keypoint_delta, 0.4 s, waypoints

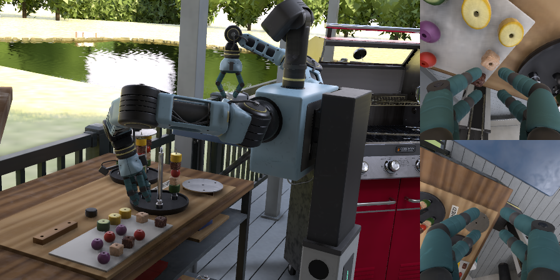R 91 300 1992, 0 100 0, 100 0 -2, 27, tips 19 -22 131, 19 22 131, -19 22 131, -19 -22 131. L -167 544 1468, 34 94 2, -6 0 100, 21, tips 19 18 131, 19 -19 131, -19 -19 131, -19 19 131. Base. Camera 639, 1 24 97, 100 -6 0

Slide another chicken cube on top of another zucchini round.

R500500500496500500505500500t500500500i500500500m500500500r500500500 L499529499499500508502500499t500500500i500500500m500500500r500501499 B500500500
